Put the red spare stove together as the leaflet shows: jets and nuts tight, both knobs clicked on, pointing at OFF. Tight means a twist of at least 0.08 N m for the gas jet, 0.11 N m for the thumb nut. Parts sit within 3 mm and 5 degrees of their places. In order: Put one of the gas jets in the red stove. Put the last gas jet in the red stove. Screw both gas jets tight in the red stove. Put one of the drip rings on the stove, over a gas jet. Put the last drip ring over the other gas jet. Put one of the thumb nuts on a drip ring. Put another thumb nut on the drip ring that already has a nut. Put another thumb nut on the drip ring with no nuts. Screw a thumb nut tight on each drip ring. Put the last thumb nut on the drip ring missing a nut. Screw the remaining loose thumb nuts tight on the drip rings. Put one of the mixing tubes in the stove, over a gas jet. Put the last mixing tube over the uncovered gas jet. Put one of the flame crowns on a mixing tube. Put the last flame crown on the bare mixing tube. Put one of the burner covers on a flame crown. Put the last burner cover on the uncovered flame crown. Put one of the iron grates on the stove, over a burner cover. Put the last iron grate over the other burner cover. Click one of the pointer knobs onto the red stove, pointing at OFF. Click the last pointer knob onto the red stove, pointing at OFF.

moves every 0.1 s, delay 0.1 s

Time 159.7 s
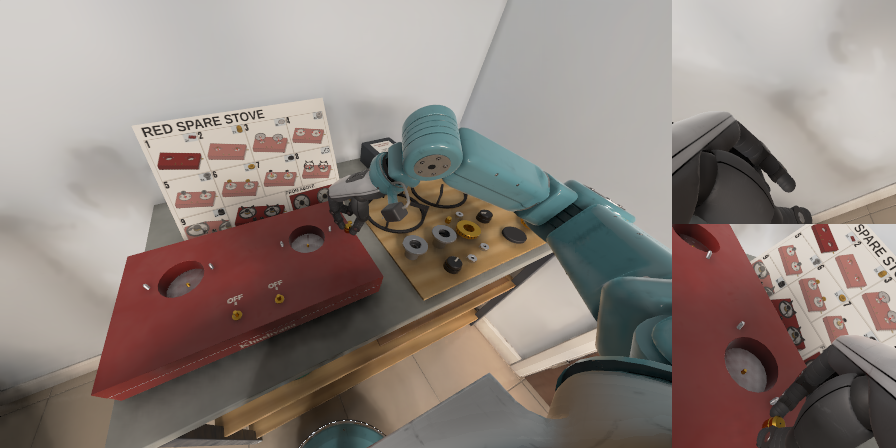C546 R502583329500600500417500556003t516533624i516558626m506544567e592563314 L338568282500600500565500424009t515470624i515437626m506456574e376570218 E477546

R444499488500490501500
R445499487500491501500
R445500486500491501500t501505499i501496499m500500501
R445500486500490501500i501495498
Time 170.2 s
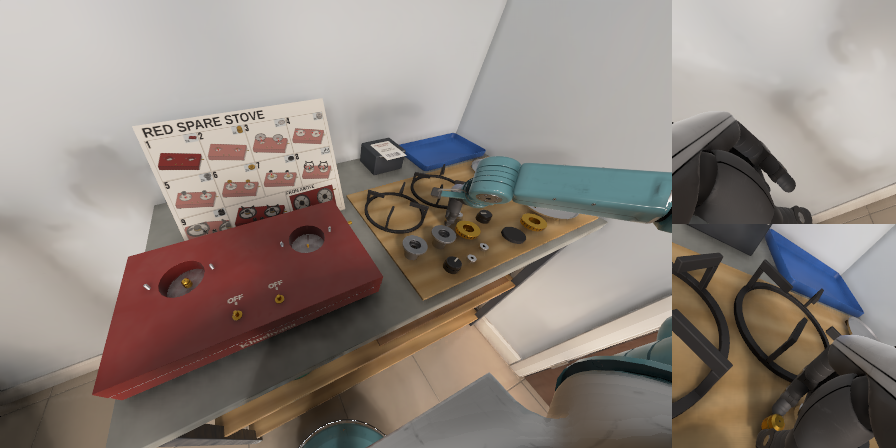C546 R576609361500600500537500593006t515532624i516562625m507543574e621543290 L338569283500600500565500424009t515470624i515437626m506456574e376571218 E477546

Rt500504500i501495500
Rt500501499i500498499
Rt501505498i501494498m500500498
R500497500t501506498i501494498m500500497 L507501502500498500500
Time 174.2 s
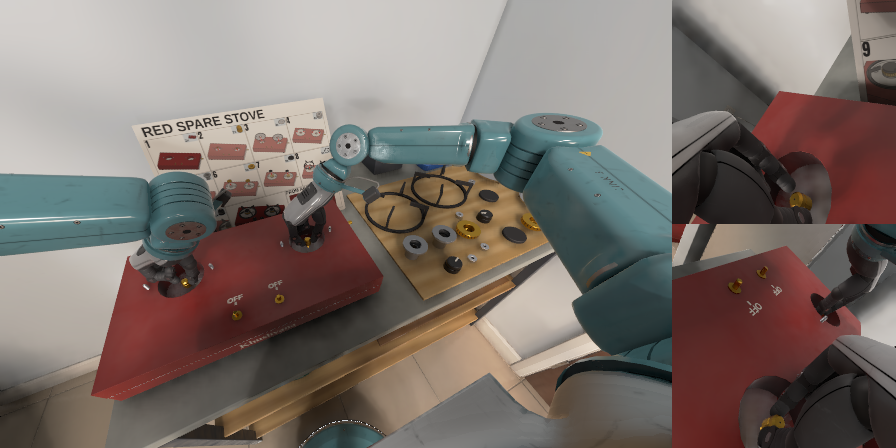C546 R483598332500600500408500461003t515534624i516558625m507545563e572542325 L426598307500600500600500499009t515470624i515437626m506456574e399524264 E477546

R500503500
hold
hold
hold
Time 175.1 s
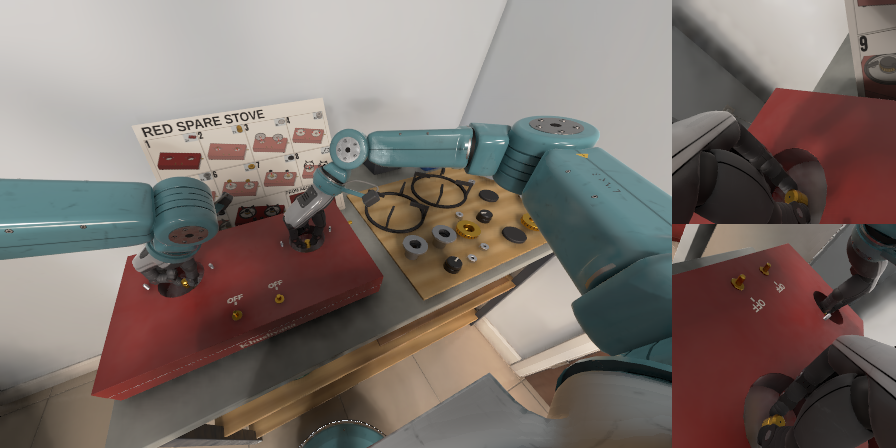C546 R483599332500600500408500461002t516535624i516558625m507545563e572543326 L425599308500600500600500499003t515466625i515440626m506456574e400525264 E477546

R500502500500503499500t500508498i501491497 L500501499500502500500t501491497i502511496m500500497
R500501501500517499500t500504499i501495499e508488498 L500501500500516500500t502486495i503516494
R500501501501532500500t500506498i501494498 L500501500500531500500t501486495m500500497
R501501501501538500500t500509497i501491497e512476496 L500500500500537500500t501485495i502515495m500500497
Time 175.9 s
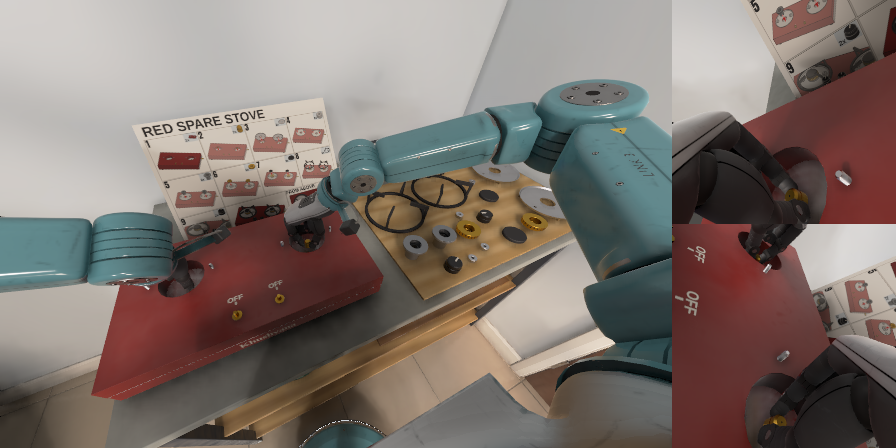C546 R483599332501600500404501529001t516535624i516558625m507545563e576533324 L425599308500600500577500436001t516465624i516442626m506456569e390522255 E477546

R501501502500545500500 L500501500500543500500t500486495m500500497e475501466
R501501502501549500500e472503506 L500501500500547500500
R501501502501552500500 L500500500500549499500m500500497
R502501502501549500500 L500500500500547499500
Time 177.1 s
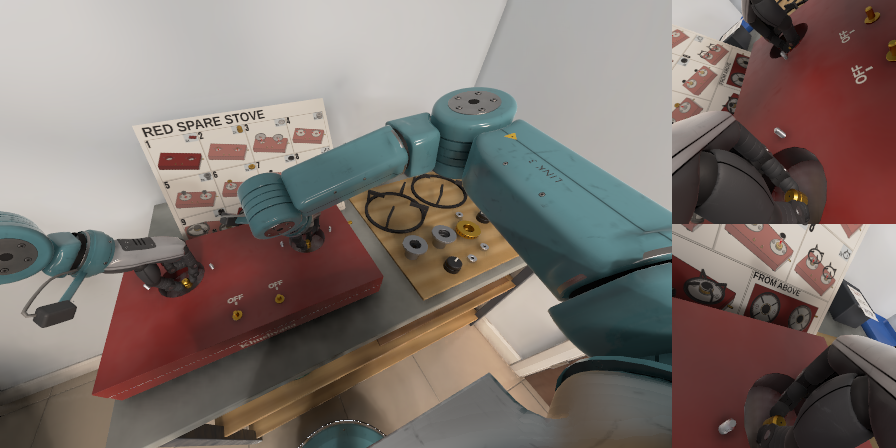C546 R483600333500600500540500592002t517534624i516557624m507545563e543535326 L425600308500600499431499427002t515465624i516442626m506455562e376525233 E477546

R502500499499529500500 L500500500500544500500
R502500499499513500500 L500500500500549500500
L500500500500552500500
L500500500501553500500e524507540
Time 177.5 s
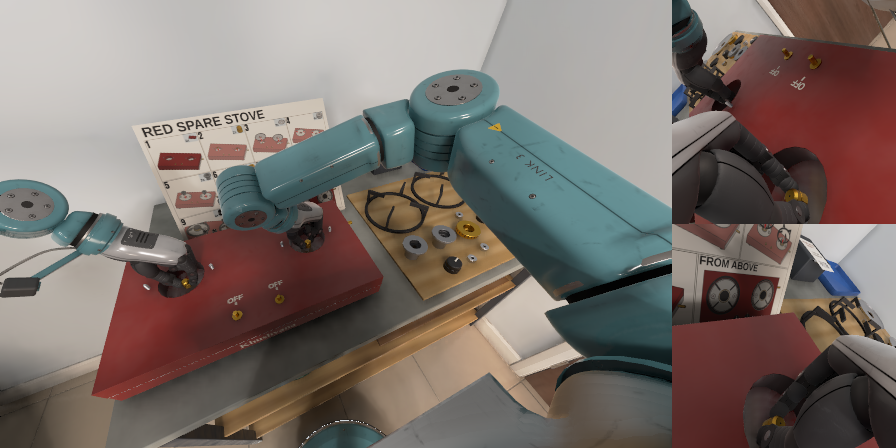C546 R483600333500600500568500573002t517534624i516557624m507545563e534531323 L425600308500600499401500483002t515465624i516442626m506455562e377539240 E477546

L501500500501553500500
L501500500500552501500
L500500500500537501500
Rt499514495i502489496 L500500500500517501500e512497513
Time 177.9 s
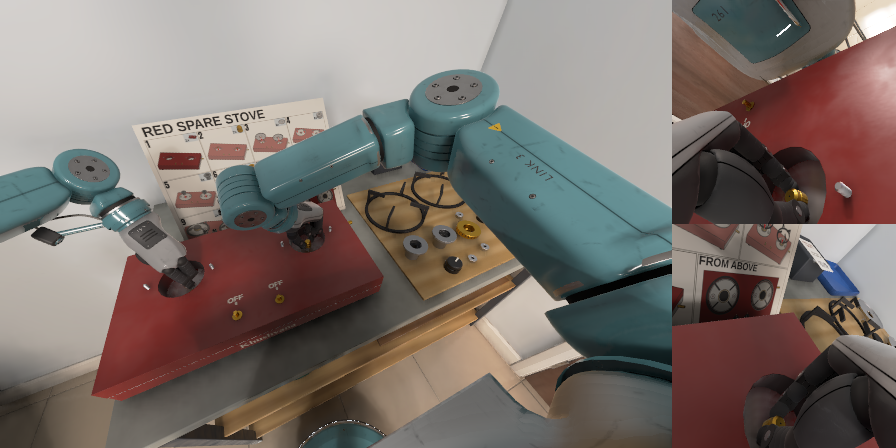C546 R483600333500600500568500573002t517534624i516557624m507545563e534531323 L426599308501600500416501554002t515465624i516442626m506455562e388542256 E477546

hold
hold
R502499498t498512496i501490497 L500499500t501487496i502514495
R502497497500496500500t499505499i500496499 L500498500500496501500t501494498i501506498
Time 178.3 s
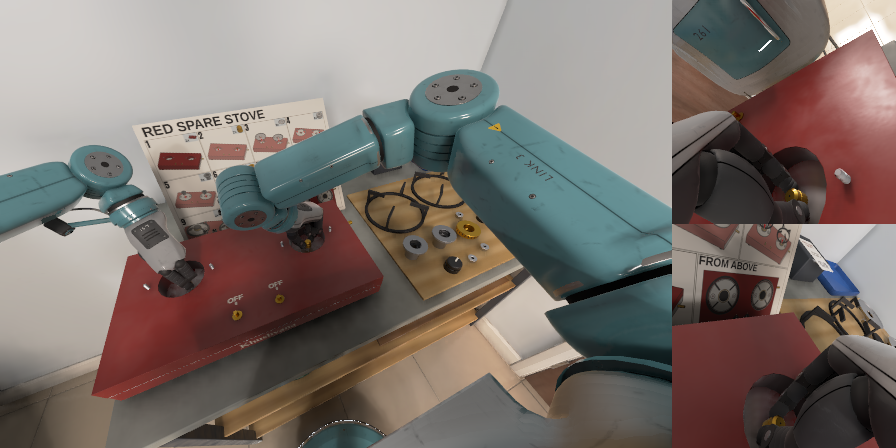C546 R483600333500600500568500573002t517534624i516557624m507545563e534531323 L426600308500600500420500560002t515465624i516442626m506455562e391542259 E477546

R502495498500478500500t500499500i500500499e514489502 L500496500500478501500t500501500i500499500
R502494498499458500500t500499500i500500499e529483504 L500494500500458500500
R501493498499447500500t499499500i500501500e538483504 L500493499500448500500t500502500i500499500
R500495499499444500500t499499499i500502500e547487504 L500495500500446500500t500502500i500499500
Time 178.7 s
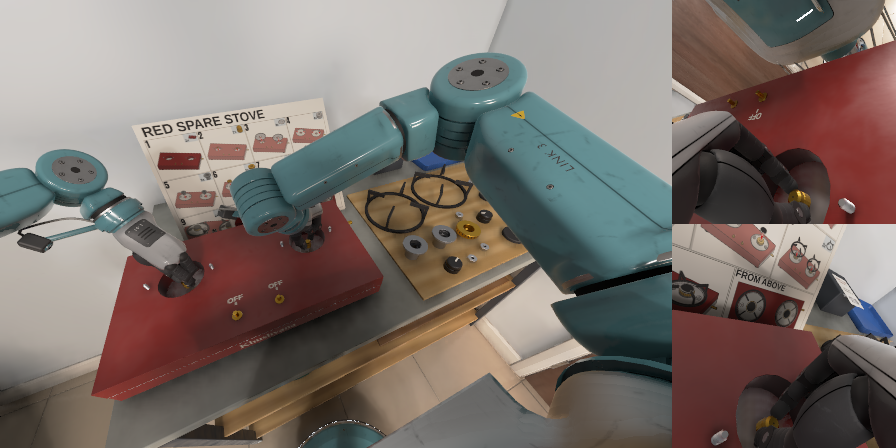C546 R483598333500600500535500594005t517532624i516559624m507545563e539527324 L425598308499600500403499525005t515467624i516439626m506455562e386541253 E477546

R500497500500444500500e549494502 L499497500501445500500t500503500i500497500
R500499500500446500500t500499500m500500501 L499499500501446499500t500502500
R500499500500451500500t499499501i499502501m500499505e545500498 L500499499501452498500m500500502e488481469
R500500500500457501500i500503501m500499504 L501500499501459499500t500501500i499499499
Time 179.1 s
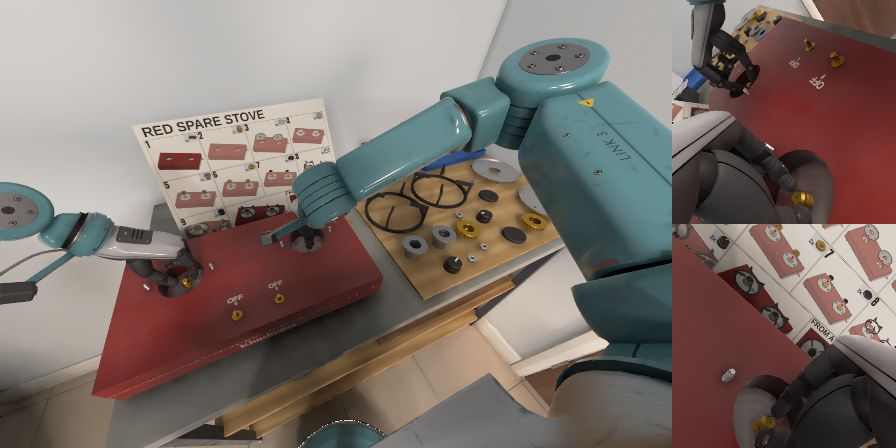C546 R483597333501600500459500591007t517531624i516560624m507545563e559524325 L425597308499600499413499450008t515469624i516437626m506455562e376537237 E477546

R500500500499461501500t499499500m499499507 L500499500500462500500m500501507
R500500500499463500500i500502500m499500505e524496495 L501500499500464499500m500503506
R500499500499464500500e513489494 L501500499500465499500m500501507e498498494
R500499500499465500500t499500500m500500502 L500500499500466499500m500499504e496514496
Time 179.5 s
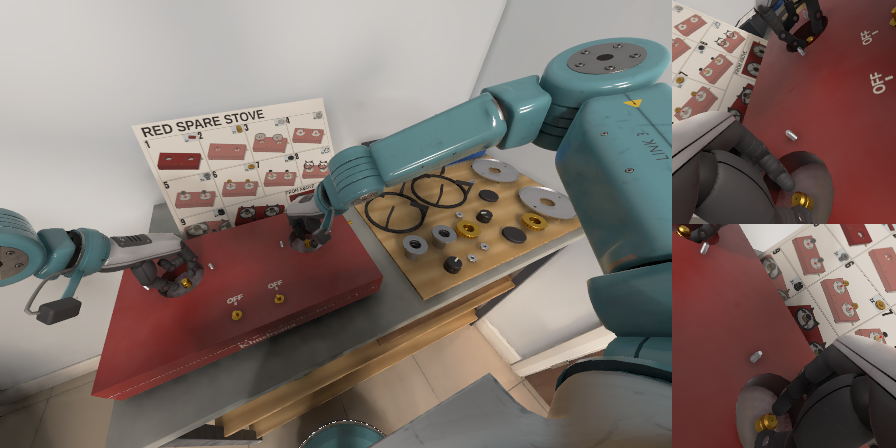C546 R483597332501600500416501555009t516530624i516563625m506543570e571524324 L425597307500600499451499413008t515470624i515436625m507457569e374528230 E477546

R499499501500467501500m500500502 L499500501501466500500m500499504e497521501
R499500502500468501500m500500502e504512502 L500499501501467500500
R500500501500469501500m500500502 L500499501501468500500
R501501500500466500500m500500502 L500500501500467500500
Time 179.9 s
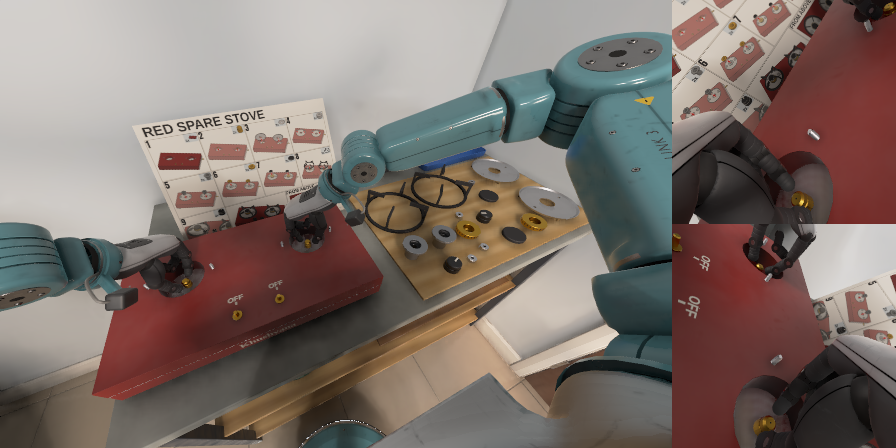C546 R483597333500600500401500511009t515530624i516564625m506543573e574523323 L425597307500600500497500400009t515470624i515436625m507456573e374534231 E477546

R500500500500461500500 L500502500500463500500
R499500500500458500500 L500504500500459500500
R499500499500453500500 L501505500500454500500
R499500499500448500500e460517507 L501506500499451500500e527499543
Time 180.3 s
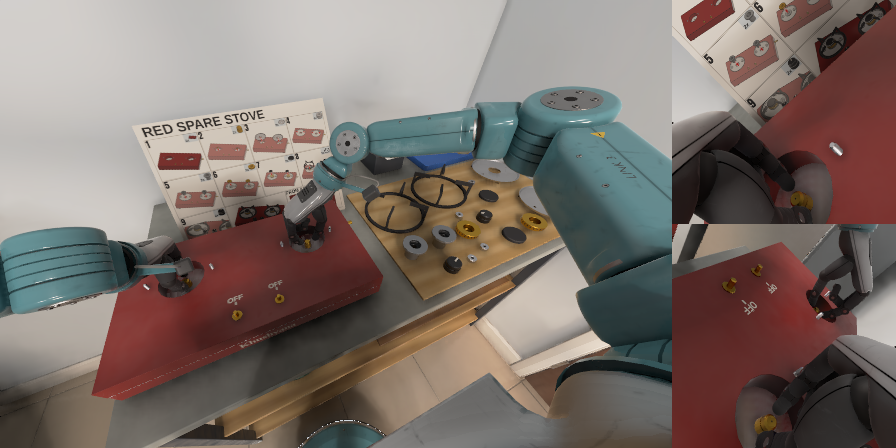C546 R483597333500600500410500456009t515530624i516564625m506543574e572535325 L425598308501600500550500413009t515470624i515436625m507456574e378535241 E477546

R499501500500445500500 L500504500499466501500e521495530
R499500500500444500500 L500501500500486501500
R500501499500444500500
R500503499501445499500e445501493
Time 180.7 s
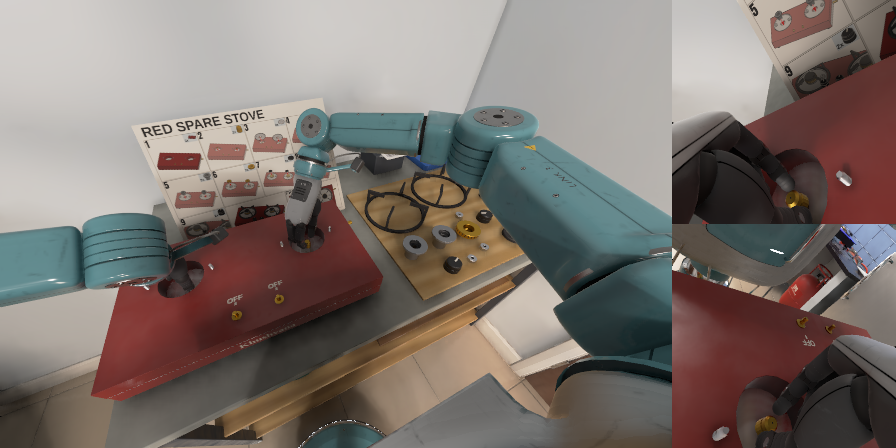C546 R483597332499600499468499405009t515530624i516564625m506543574e553541327 L425599308500600501579500439009t515470624i515436625m507456574e385535252 E477546

R500506500502445499500 L500501500
R500506500502447499500
R500504500501465499500
R500501501501485499500
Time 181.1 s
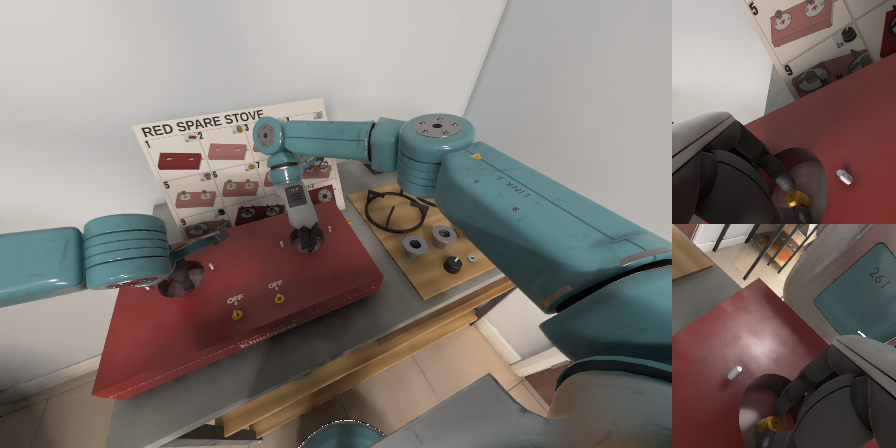C546 R483599332499600499541499409009t515530624i516564625m506543574e533542324 L425599307500600500579500439009t515470624i515436625m507456574e386535252 E477546

hold
hold
hold
R500502501t500504500i500496500 L500501500t500496500i500503500
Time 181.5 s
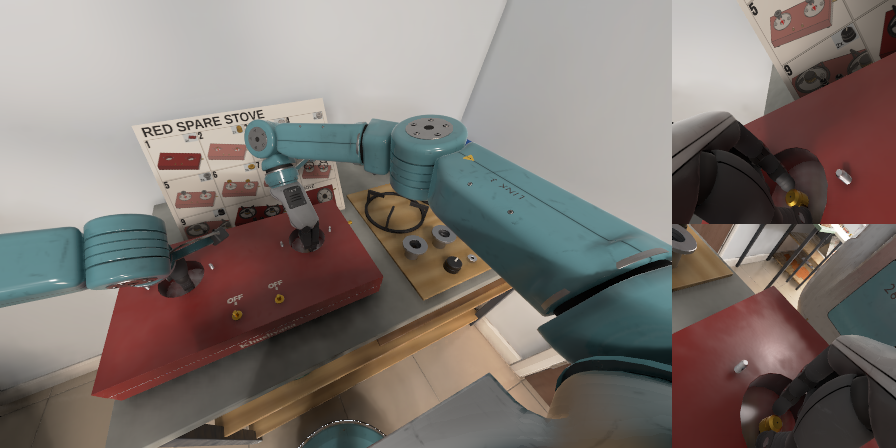C546 R483599332500600499547499412009t515530624i516564625m506543574e530542323 L425599307500600500579500439009t515470624i515436625m507456574e386535252 E477546

hold
R500502500t500504500i500495500 L500501500t500496500i500503500
Rt500504500i500495500 Lt500496500i500504500
Rt500499500i500497500 Lt500501500
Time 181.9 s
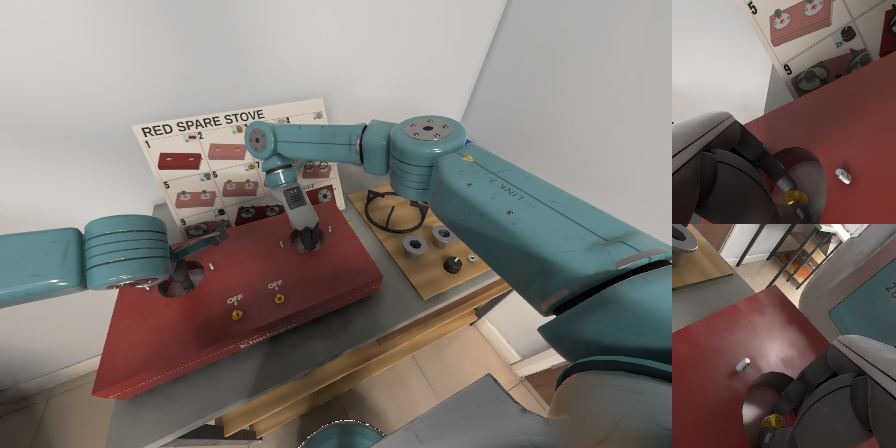C546 R483599332500600500547500412004t515533624i516560626m506543574e530543323 L425599307500600500579500439004t515467624i515439625m507456574e386535252 E477546

R500500501501504500500t501505498i501496498m500500499e501496501 L500500500500503500500t499500500i500501500
R500500501501522500500t501510496i502491496m500500497e514498505 L500501500500521500500t501494498i501504498
R500500501500541500500t501514496i502487495 L500501500500540500500t501488497i502509497m500500497
R500500500499552500500i502486495m500500497e544502511 L500500500500550500500t501485495i502513495
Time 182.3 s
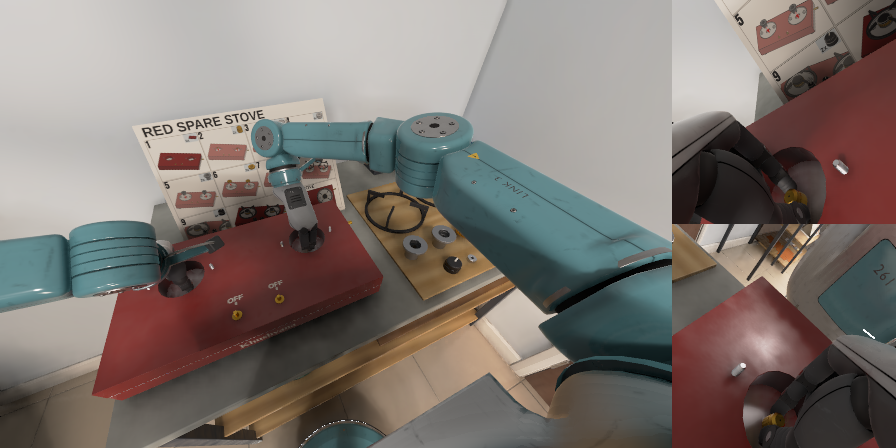C546 R483600333500600501528501404001t515535623i516559625m506543572e532542324 L425600308500600500566500424003t516466624i516440625m507456574e384535250 E477546

R500500501500554500500m500500497 L500500500500552500500t501487496m500500497e478498459
R500500501500554500500m500500497 L500500500500552500500m500500497
R500499501500552501500m500500497e553496502 L500500500500550499500m500500497e490492473
R500499501499547502500m500500497 L500500500500545499500m500500497
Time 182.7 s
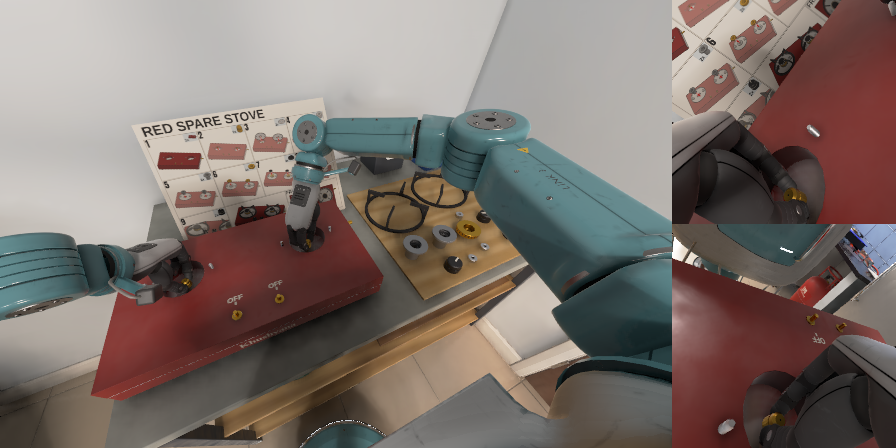C546 R483599332501600501454501411001t515535624i516559625m506544569e551542327 L425600307499600499498499400001t516464624i516441625m507456569e375534234 E477546

R500499501500541501500e537491497 L500499500500539499500m500500497
R500500501500537501500m500500497 L500500501500535499500
R500499501500537501500 L500500501500535500500t501488496m500500497
R501499501500537501500t502512496m500500497e522479494 L500499501501536500500e500523506
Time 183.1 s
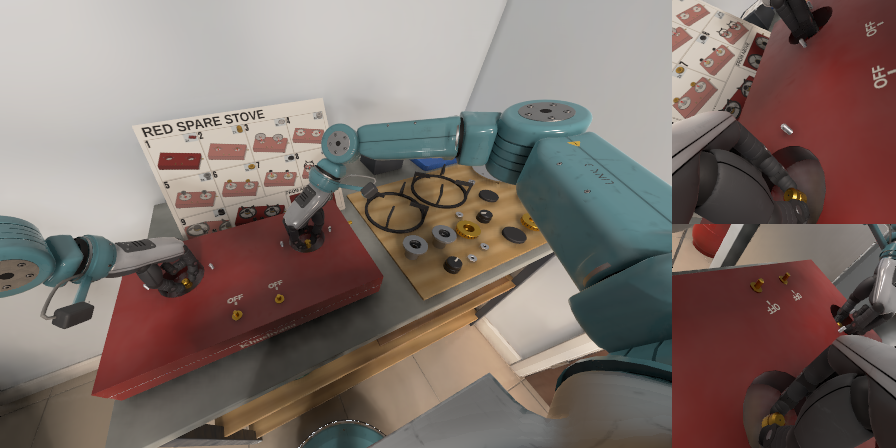C546 R483600332501600500413501452001t515535624i516559625m506544566e567539327 L425600308500600499445499416001t516464624i516441625m507456566e374531230 E477546

R501500502500537501500e513468494 L501499501500536500500e501532509
R500500502500535500500 L500499500500533499500i502512496m500499498
R501499501500532500500m500501499 L500500500500531500500
R501499500500530500500e502485496 L501500500500530500500
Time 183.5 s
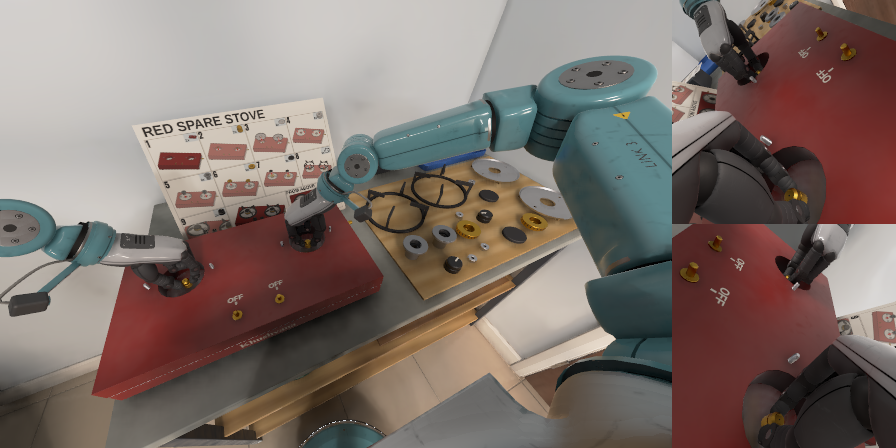C546 R483600333501600500400501501001t516535624i516559625m506544563e573528324 L425600308500600499412500452002t516465624i516441625m507455564e374541234 E477546

R501500500500531500500e504505500 L501499500500531500500
R501500500500536500500e505521503 L501500500500534500500
R501500501501539500500e499524505 L501500500500537500500
R501500501501545501500 L501500500500543501500
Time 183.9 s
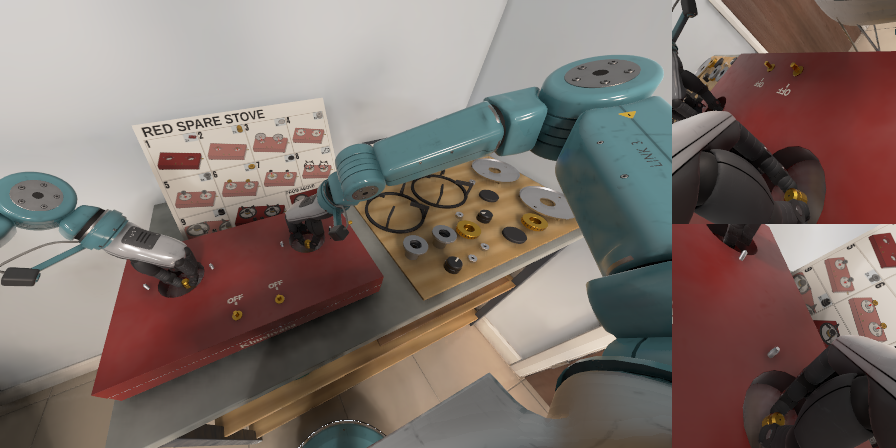C546 R483600332501600499412501547001t516536624i516559625m506545563e574527324 L425600308500600500400500498002t516465624i516441625m507455563e379544243 E477546

R501500501501550500500 L501500500500548501500e528501538
R501499501501553500500 L501500500500551501500e533494538
R501499500501554500500 L501499500500552501500
R501499500501555500500e448499501 L501500500500553501500e533494530
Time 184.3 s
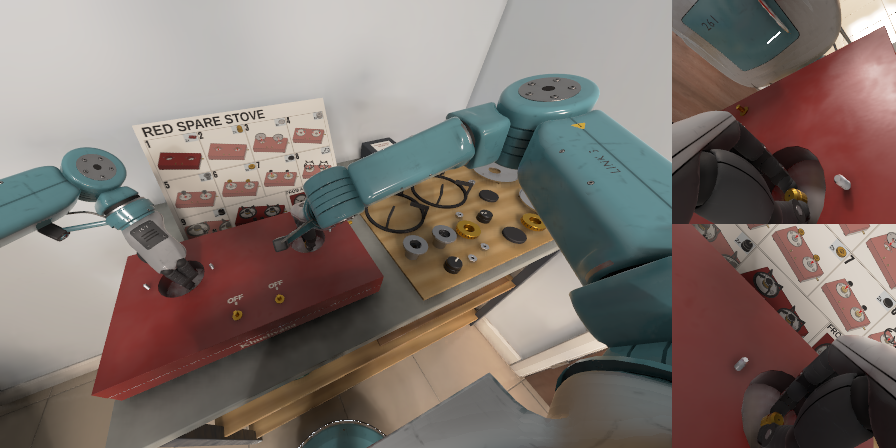C546 R483600332500600499464500593002t516535624i516559625m506545563e564532326 L426600308501600500421500562002t516465624i516441625m507455563e390545257 E477546

R501500500500554499500e448498498 L501500500500552501500e530489525
R501499500500554499500e452500495 L500499499500538501500
R501499500500553499500e455492491 L500499500500517502500
R500499499501538499500e466485490
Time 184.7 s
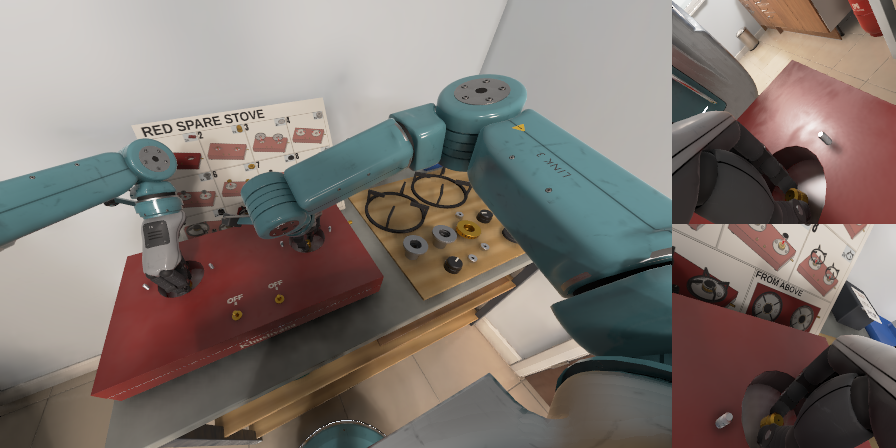C546 R483599332500600499541501591002t516535624i516558625m506545563e543532326 L426599307501600500471501596002t516465624i516441625m507455563e401541267 E477546

R500499499501517500500 Lt499487495
R501499500501504500500
hold
hold
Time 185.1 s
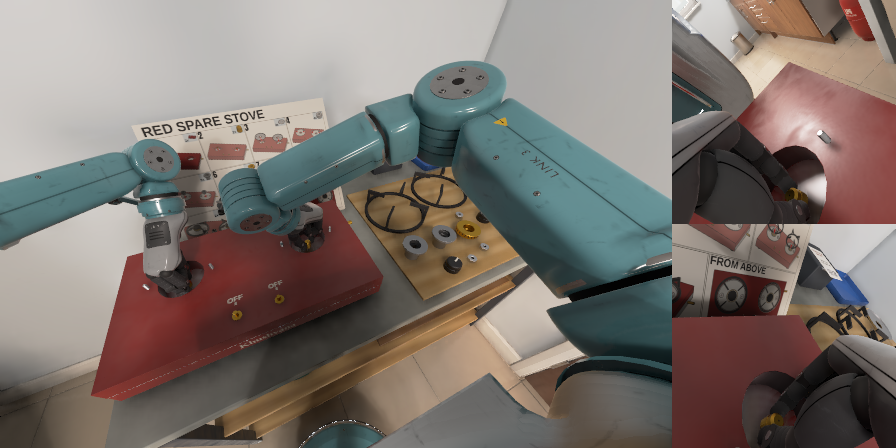C546 R483600332500600500562500578002t516534624i516558625m506545563e535529323 L426600308500600500472500596002t516465624i516441625m507455563e402541268 E477546

hold
hold
L501499499
hold
hold
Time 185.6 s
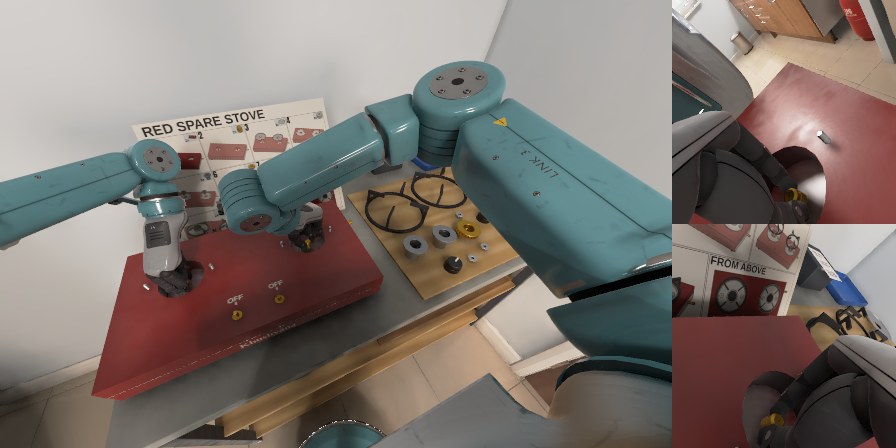C546 R483600332500600500562500579002t516534624i516558625m506545563e535529323 L426600308499600500472500596002t515465624i516441625m507455563e402541268 E477546

R501498500t500512496i502489496 L500498499t500488496i502511496
R501497500500497500500t500505499i501495499 L500497500500497500500t500495499i501505499
R501495500500479500500t500499500i500501500 L501495500500480500500t500501500i500499500e491496493
R501494500500458500500 L501494500500460500500e480495484
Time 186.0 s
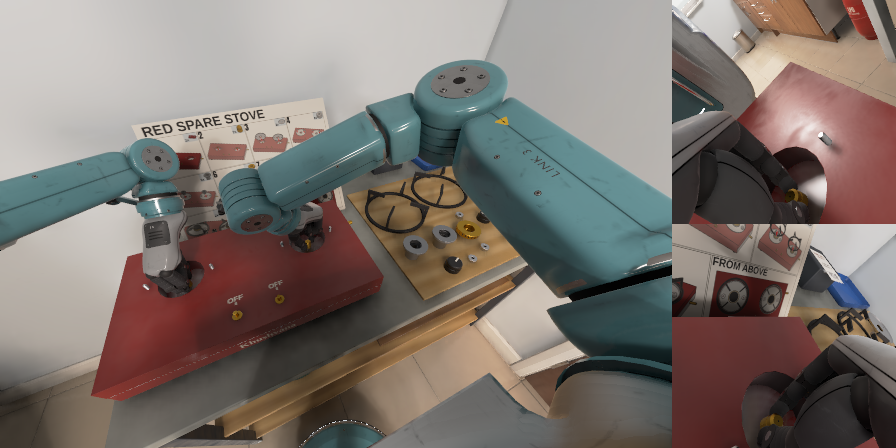C546 R483599332500600500558500581003t516534624i516558625m506545563e535529323 L426599307499600500468500595003t515466624i516441625m507455563e401541267 E477546

R501493500500448501500t500499500i500502500 L500493500500450500500t500502500i499499500
R500495500499446500500t500499500i500502500e549489504 L499495500500448500500i500498500
R499497500499445500500e549493501 L499498500500447499500t501502500i500499500m500500501
R499499499500445500500t500498500i499502500m500500502 L499499500501447499500i500498500m500499504
